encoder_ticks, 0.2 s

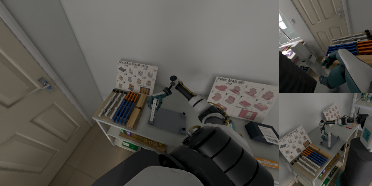R joints 7 56 83 121 -95 -16, 331 -336 173, -55 67 -49, 78 62 -3, 30, tips 14 23 124, 24 68 126, 6 68 125, -10 42 59, -22 40 53. Torso joints 457. Base. Camera 58 -49 712, 60 -37 -71, -53 -85 0
2124,2684,2997,3429,973,1863,30,14,23,124,24,68,126,6,68,125,-10,42,59,-22,40,53,457,0,0,2048

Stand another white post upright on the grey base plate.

2180,2671,2991,3378,952,1882,29,15,25,124,24,69,126,6,69,125,-10,41,63,-21,39,56,457,0,0,2048
